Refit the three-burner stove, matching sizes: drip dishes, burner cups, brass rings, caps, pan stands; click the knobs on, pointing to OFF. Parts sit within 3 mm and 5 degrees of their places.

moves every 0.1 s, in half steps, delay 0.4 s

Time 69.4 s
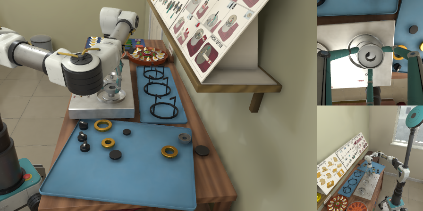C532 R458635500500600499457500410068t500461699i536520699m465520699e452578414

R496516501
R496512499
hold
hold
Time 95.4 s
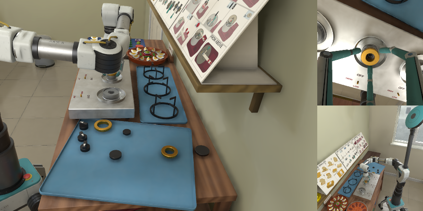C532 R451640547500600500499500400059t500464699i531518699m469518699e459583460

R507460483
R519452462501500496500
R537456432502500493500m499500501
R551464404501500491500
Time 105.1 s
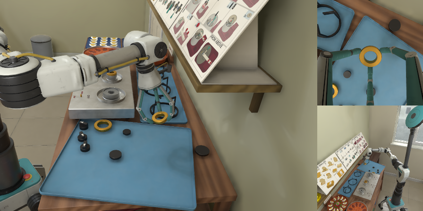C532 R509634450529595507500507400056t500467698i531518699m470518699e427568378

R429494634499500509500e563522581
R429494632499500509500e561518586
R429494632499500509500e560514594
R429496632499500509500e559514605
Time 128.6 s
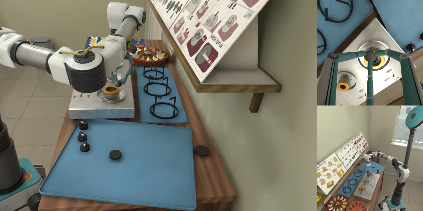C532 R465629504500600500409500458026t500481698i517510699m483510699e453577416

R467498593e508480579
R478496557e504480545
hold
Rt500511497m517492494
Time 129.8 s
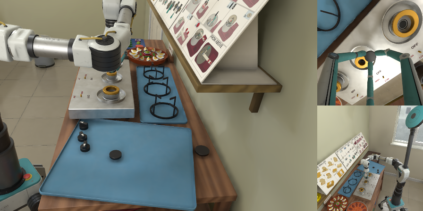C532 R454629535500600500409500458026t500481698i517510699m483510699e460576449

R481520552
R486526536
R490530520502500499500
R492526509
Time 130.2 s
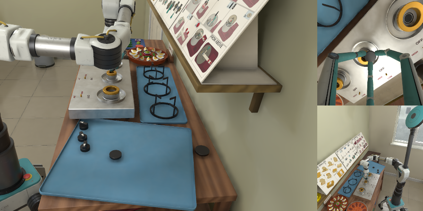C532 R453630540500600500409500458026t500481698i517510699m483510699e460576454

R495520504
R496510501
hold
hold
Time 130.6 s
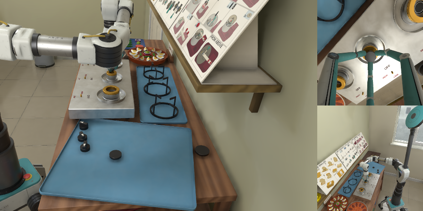C532 R450634547500600500409500459026t500481698i517510699m483510699e460578461

hold
Rt500508498i487494496m513493496
Rt500503499i496498499m504498499
Rt500499500i501500500m499500500
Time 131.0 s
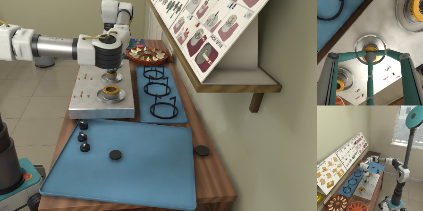C532 R450636548500600500409500459026t500481698i517510699m483510699e460579460

Rt500499500i501501500m499501500
Rt500498500i501501500m499501500
Rt500498500i502501500m498501500
Rt500494500i505503500m495503500
Rt500494500i506503500
Ri504502500m496502500
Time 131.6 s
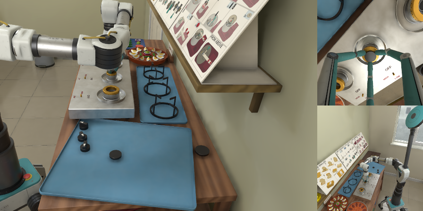C532 R450636548500600500409500459030t500479699i519511699m481511699e460579460

hold
R497496499t500496500i503502500m497502500
R497488499t500493501i505503501m494503501
R499476496
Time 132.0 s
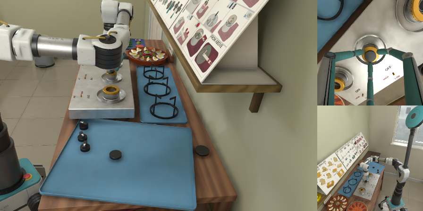C532 R450636548500600500409500459042t500473699i524514699m477514699e460579460

R502464479i503502500
R504456455m499501500
R512460419
R517468388
R521478367
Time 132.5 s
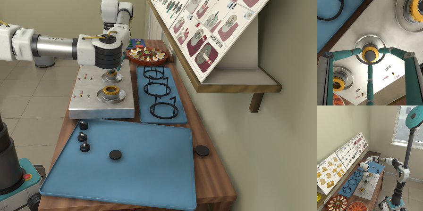C532 R450635547500600500409500459054t500466700i529517700m471517700e460579460

R522486359
R521492355498500501500
R521494355
R521496355
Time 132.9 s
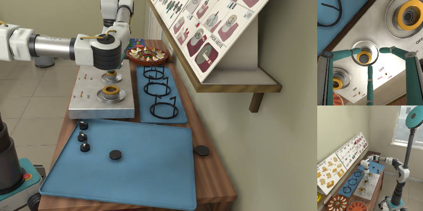C532 R452630538501600501409501459057t500465700i530518699m470518700e460576451

R521496355
R520496353
R522496352
R522496352
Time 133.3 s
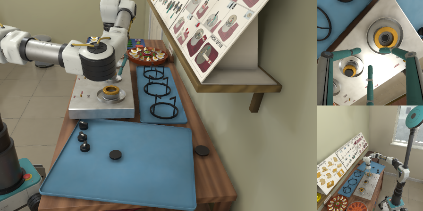C532 R456628516501600501409501459057t500465700i530518699m470518700e458576429

R521498355
R521498355
R521498355
R523500354
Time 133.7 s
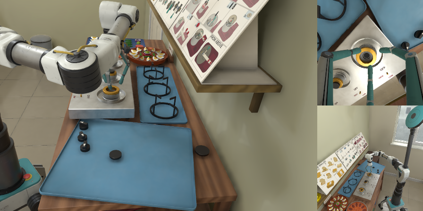C532 R460628494500600501409501459057t500465700i530518699m470518700e450575407

R523504354e398482403
R523510356e397482413
R521520357e398484423
R520534359e401482433
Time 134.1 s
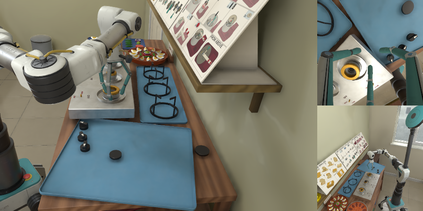C532 R464628471500600500409500459057t500465700i530518699m470518700e436571388

R518548366e408484443
R518566379e420488454
R515578395e437494466
R511578421
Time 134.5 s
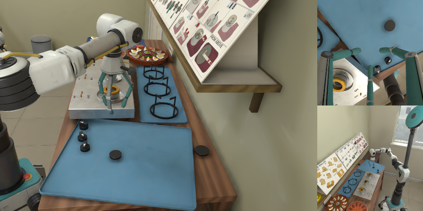C532 R468630449500600500409500458057t500465700i530518699m470518700e421568374

R506568448
R502546472
hold
hold
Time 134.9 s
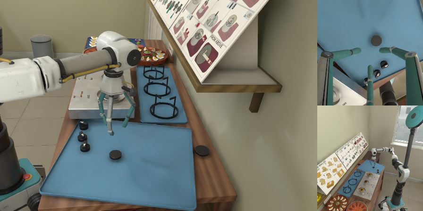C532 R471639430500600500409500459057t500465700i530518699m470518700e408566366

hold
hold
R498508501
R498520501
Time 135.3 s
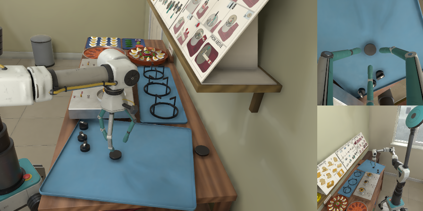C532 R472648423500600500409500458057t500465700i530518699m470518700e405566365

R500540500
R501552502
R499554503
R498548501
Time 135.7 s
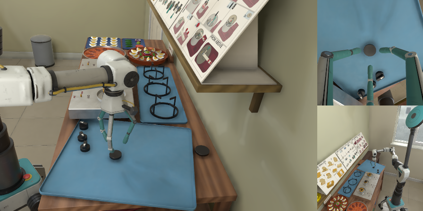C532 R472649423500600500409500459057t500465700i530518699m470518700e405566365

R498534501
R497522499
hold
R498504501
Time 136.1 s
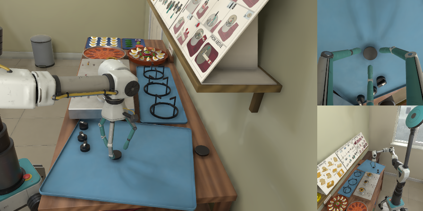C532 R473657423500600500409500458057t500465700i530518699m470518700e406566365

hold
Rt500503500i498499500m503498500
Rt500509500i493496500m508495500
Rt500512500i490494500m511493500
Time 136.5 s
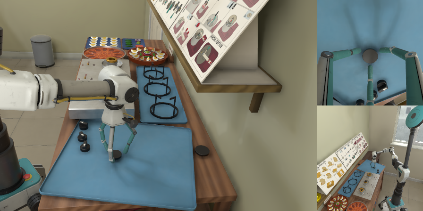C532 R473660423500600500409500459057t500465700i530518699m470518700e407566366

Rt500506500i491495500m505497500
Ri496498500m501499499
Rt500506498i495497498m508495497
Rt500511496i489493496m515492495
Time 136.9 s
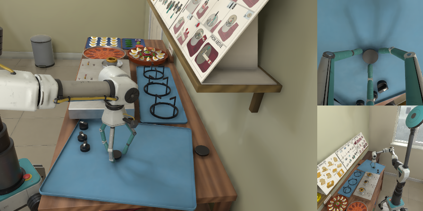C532 R473661423500600500409500459045t500472700i526515699m475515700e407566366

Rt500511497m515492496
Ri488492496
hold
R496496501
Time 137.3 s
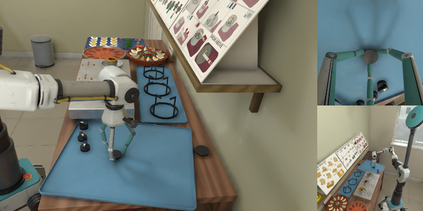C532 R473661423500600500409500459039t500475700i523514700m477513700e407566366

R496490501i487493496m513492496
R496480501
R498460501e495504497
R498444501e492504496
R498440501
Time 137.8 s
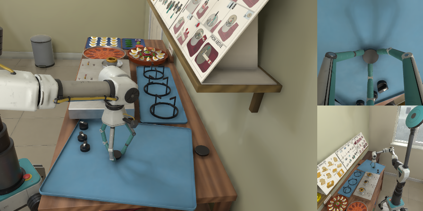C532 R473661423500600500409500459038t500475699i523513699m478513699e407566366

R496448499t500511497i486492495m515491495
R496464499t500513497i484491495m516490495
Rt500514496i482490494m518489494
hold
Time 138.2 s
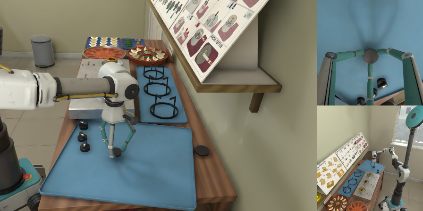C532 R473657423500600500409500458038t500476699i523513699m478513699e407566365

hold
Rm519489494
hold
R497492503
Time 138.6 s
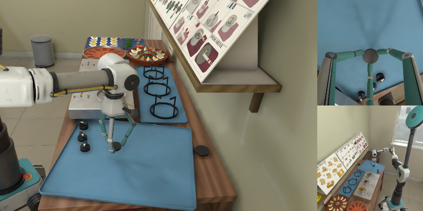C532 R473651423500600500409500459038t500476699i523513699m478513699e405565365

R496478508
R495458516
R491430538
R488410562
R483406591e553510529
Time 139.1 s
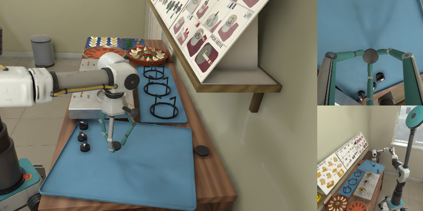C532 R473650423500600500409500459037t500476699i522514699m478513699e405565365

R480414614e568518537
R475432632
R474450641
R472466648
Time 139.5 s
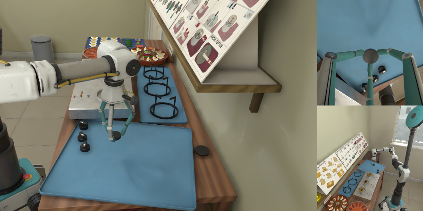C532 R472640429500600500409500459037t500476699i522514699m478513699e407565366

R473480651
R471490652
R471494652
R471496652
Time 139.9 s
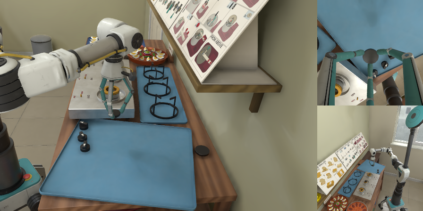C532 R469630448500600500409500458037t500476699i522514699m478513699e419568373

R471496654
R471498654e583518629
R471496654e575516629
R471496652e566512634
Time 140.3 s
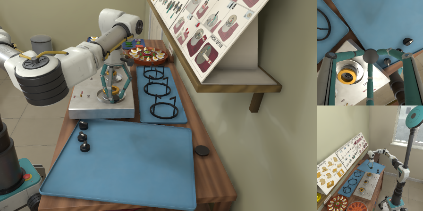C532 R465629472500600500409500459037t500476699i522514699m478513699e435571387

R469496653e558512641
R471496654t500513497i482489494m519490494e549510646
R471498654e539508643
R471498652
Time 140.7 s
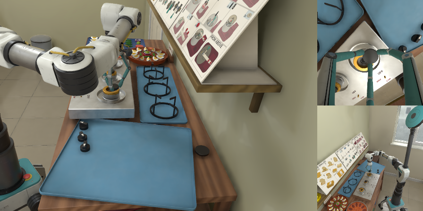C532 R461629495500600500409500459037t500476699i522514699m478513699e449574407

R471496652
R471496652
R469496653502500499500
R469496653
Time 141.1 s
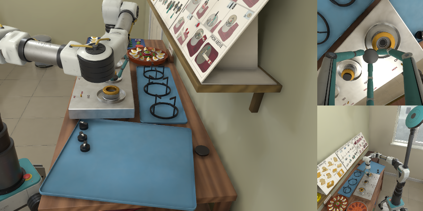C532 R457629518500600499409500459037t500476699i523513699m478513699e458576430

R471496652
R471498652
R471498646
R475498626
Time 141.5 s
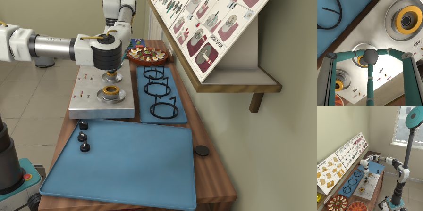C532 R453629542500600499409499459037t500476699i523513699m478513699e460576453

R480496597
R487496559
R493496530
hold
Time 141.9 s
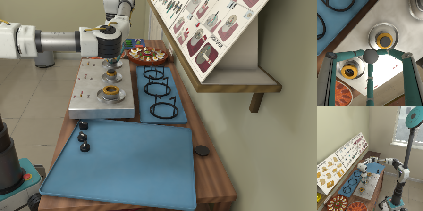C532 R449629565500600500409499459037t500476699i523513699m478513699e457575476

hold
hold
hold
hold
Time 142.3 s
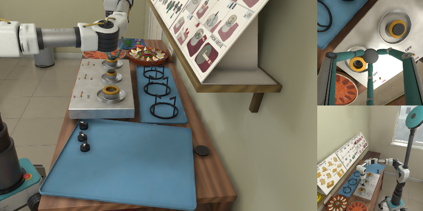C532 R448629574500600500409500459037t500476699i523513699m478513699e454574487

hold
hold
R497498499
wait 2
R494498508
R492498521
R488500542
R485500557
R481504567
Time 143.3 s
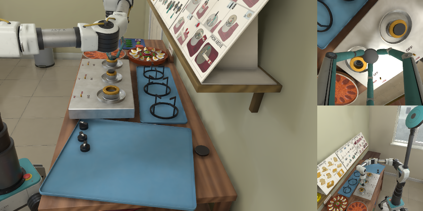C532 R448629574500600500409500459037t500476699i523513699m478513699e454574487

R481506567
R485514557
R489522543499500498500
R492528528
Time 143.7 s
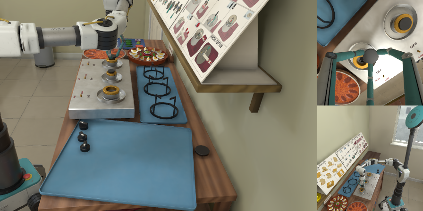C532 R447630580500600500409500459037t500476699i523513699m478513699e452574492

R494528514
R495524506
R496516501i481490493
hold
